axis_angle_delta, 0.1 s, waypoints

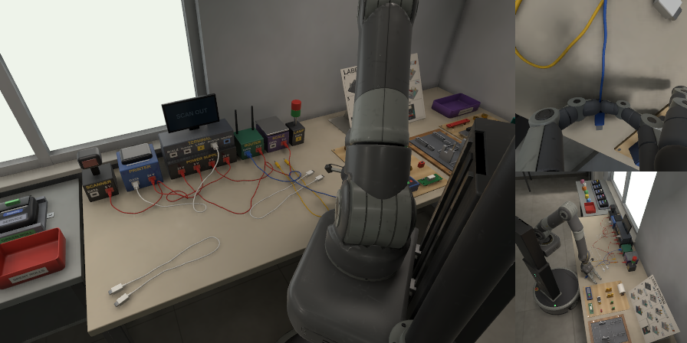R 141 -417 6, 0 -14 -99, 0 -99 14, 0, tips 0 -13 158, 30 119 162, 0 8 161, -30 115 165. Base. Camera 54 460 816, 35 -69 -63, -90 -44 -2

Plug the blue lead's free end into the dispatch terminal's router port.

position: 0.0 0.0 0.0; rotation: 0.65 0.15 0.75 0.7; thumb: 0.0 0.3 -0.2; index: 0.0 -0.4 0.3; middle: 0.0 -0.5 -0.3; ring: 0.0 0.1 -0.2
base: 0.0 0.0 0.0
